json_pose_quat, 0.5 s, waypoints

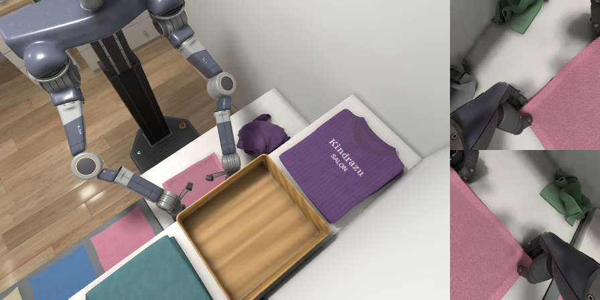R 566 -136 28, -42 -7 -91, 89 16 -42, 13, tips 15 33 125, 21 61 125, 4 61 125, -12 61 122, -28 63 109. L 584 113 28, -41 8 -91, -89 16 42, 12, tips 15 -33 124, 21 -60 125, 4 -60 125, -12 -61 121, -27 -63 109. Base. Camera 848 -98 1286, -30 22 -93, 59 81 0
{"right": {"position": [0.566, -0.136, 0.028], "rotation": [0.142, -0.627, -0.748, 0.163], "gripper": 0.013, "thumb": [0.015, 0.033, 0.125], "index": [0.021, 0.061, 0.125], "middle": [0.004, 0.061, 0.125], "ring": [-0.012, 0.061, 0.122], "little": [-0.028, 0.063, 0.109]}, "left": {"position": [0.584, 0.113, 0.028], "rotation": [0.136, 0.625, -0.750, -0.167], "gripper": 0.012, "thumb": [0.015, -0.033, 0.124], "index": [0.021, -0.060, 0.125], "middle": [0.004, -0.060, 0.125], "ring": [-0.012, -0.061, 0.121], "little": [-0.027, -0.063, 0.109]}, "base": [0.000, 0.000, 0.000]}

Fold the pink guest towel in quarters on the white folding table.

{"right": {"position": [0.568, -0.137, 0.028], "rotation": [0.139, -0.625, -0.751, 0.162], "gripper": 0.025, "thumb": [0.015, 0.027, 0.125], "index": [0.021, 0.067, 0.125], "middle": [0.004, 0.067, 0.125], "ring": [-0.012, 0.067, 0.122], "little": [-0.028, 0.069, 0.109]}, "left": {"position": [0.588, 0.113, 0.028], "rotation": [0.133, 0.623, -0.753, -0.166], "gripper": 0.025, "thumb": [0.015, -0.026, 0.124], "index": [0.021, -0.067, 0.125], "middle": [0.004, -0.068, 0.125], "ring": [-0.012, -0.067, 0.121], "little": [-0.027, -0.070, 0.109]}}
